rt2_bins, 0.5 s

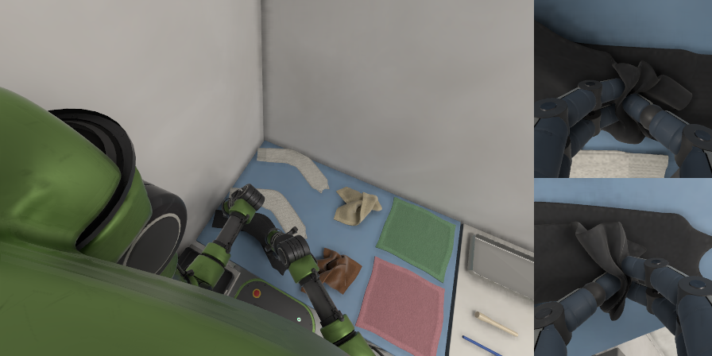R 293 106 847, 0 0 -100, -40 -92 0, 0, tips 0 -9 145, 12 7 147, -12 8 147. L 330 307 828, 0 0 -100, -36 93 0, 0, tips 0 8 145, 12 -7 146, -12 -7 147. Base. Head 29 60. Camera 90 33 1757, 44 24 -86, 48 -88 0

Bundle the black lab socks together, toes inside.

0 129 135 113 128 128 128 255 128 128 128 128 128 128 128 128 128 128 130 125 128 128 128 255 128 128 128 128 128 128 128 128 128 128 128 128 128 128
